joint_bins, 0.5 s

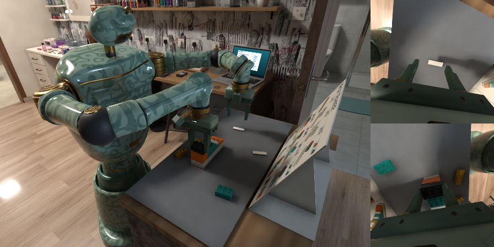R joints 110 13 -87 87 -124 116 125, 522 -16 93, 0 -1 -100, -100 -1 0, 47. L joints 103 53 -82 102 132 -120 7, 526 278 73, -1 0 -100, 99 13 -1, 66. Torso joints 209. Base. Camera 856 -522 544, -52 68 -51, 81 59 -5

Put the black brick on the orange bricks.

126 129 128 130 127 127 130 85 128 128 128 128 128 128 128 152 128 128 128 128
